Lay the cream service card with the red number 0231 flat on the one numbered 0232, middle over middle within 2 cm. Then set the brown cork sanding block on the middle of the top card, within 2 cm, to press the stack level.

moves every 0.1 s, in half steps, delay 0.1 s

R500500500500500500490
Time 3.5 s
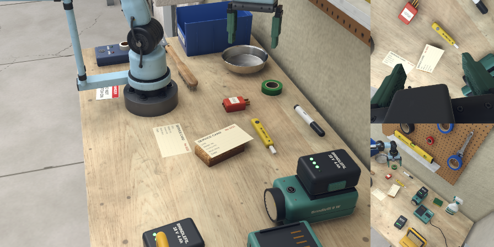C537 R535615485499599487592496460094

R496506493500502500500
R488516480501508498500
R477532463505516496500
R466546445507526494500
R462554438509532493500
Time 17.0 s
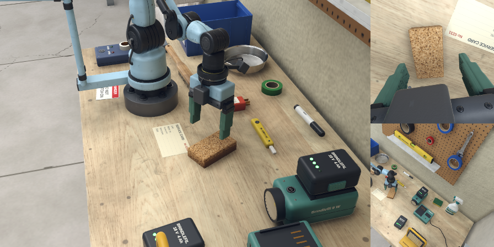C537 R508655454495600495432500573084

R509502495500510500500
R504500499
hold
hold
hold
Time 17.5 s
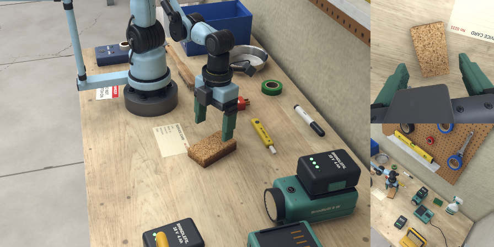C537 R510656454494600495437500577084

R499514498
R499532498502502499500
R499552498
R499562498
R498554499499500498500
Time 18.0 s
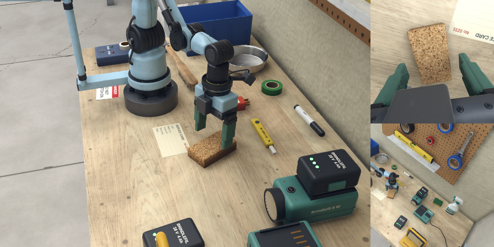C537 R510663453494600496437499578084

R498538499499500498474
R499522498
R499514498
hold
hold
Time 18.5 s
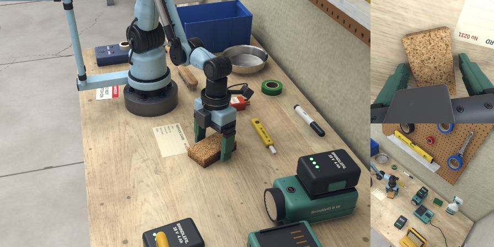C537 R510670453495600496437500578084

hold
hold
hold
R500500500500500500495
hold
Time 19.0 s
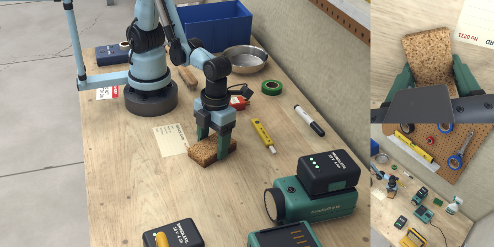C537 R510671453495600496437500578061

hold
R500486500
R497470503500496500500
R488454508500482500500
R479446512500466500500
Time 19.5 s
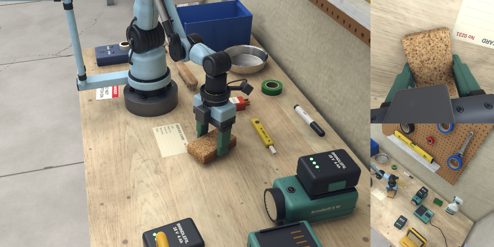C537 R509668453495600496437500577061

R468446518500450500500
R460456522502440499500
R457470523500434500500
R455478525500434500500
R453488526500434500500
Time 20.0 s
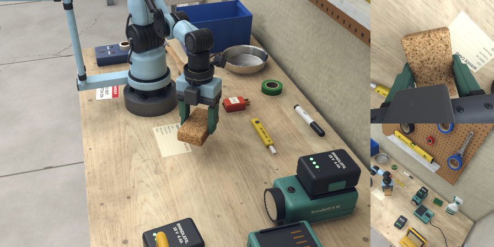C537 R500656458498600495408500539061

R452494528500434500500
R452504528498436501500
R449512527499440502500
R455522523499452502500
R464530521498466501500
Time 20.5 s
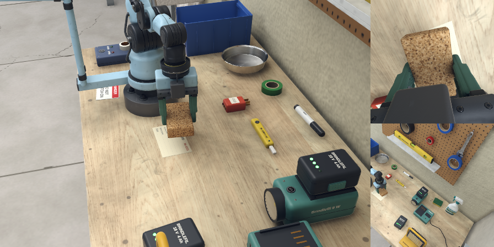C537 R488656465501600494401500487061

R477532513498480501500
R487526506
R496514501
hold
hold
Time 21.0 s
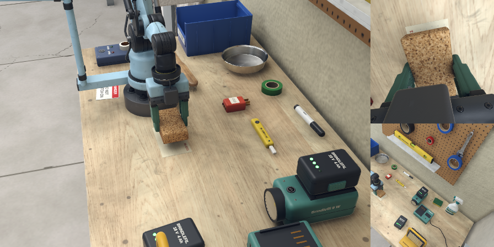C537 R484662467502600493403500475061

hold
R500512500
R501526502
R500534500500502500500
R500532500
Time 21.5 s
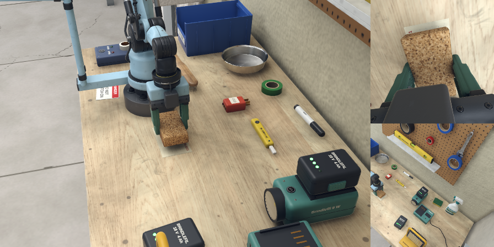C537 R484666467502600493403500475061

R498524501
R499516502502500499515
R500508500
hold
hold
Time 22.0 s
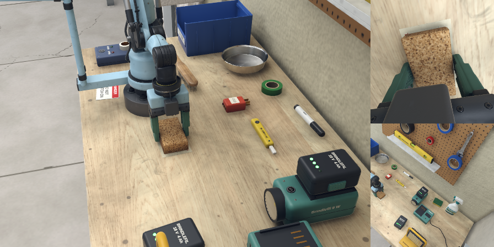C537 R484670467502600494403500475074

hold
hold
R500482500500500500518
R501460502
R499444504
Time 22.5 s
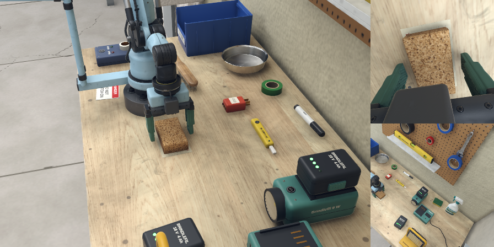C537 R484668467502600494403500475094

R499436504
R499434504
R499430504
R497424505
R497432505
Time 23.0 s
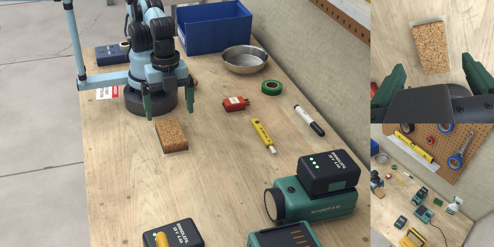C537 R484652468502600494403500475094

R499452504
R501474502
hold
hold
R500500500
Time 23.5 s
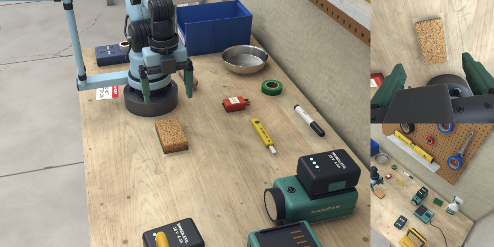C537 R484643469502600494403500475094

hold
hold
hold
hold
hold
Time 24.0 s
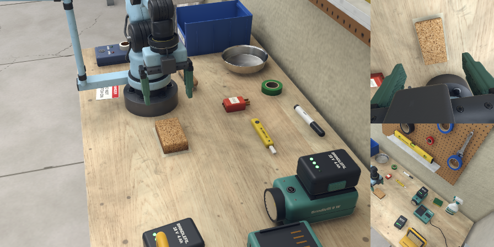C537 R484643469502600494403500475094

hold
hold
hold
hold
hold
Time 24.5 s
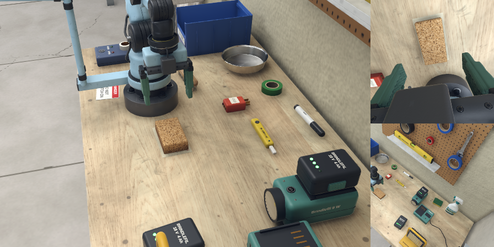C537 R484643469502600494403500475094

hold
hold
hold
hold
hold
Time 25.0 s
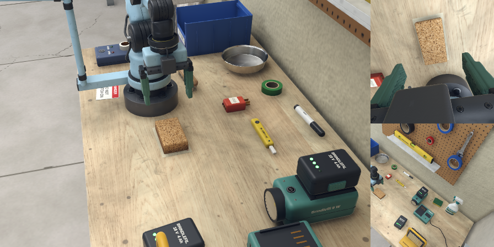C537 R484643469502600494403500475094

done
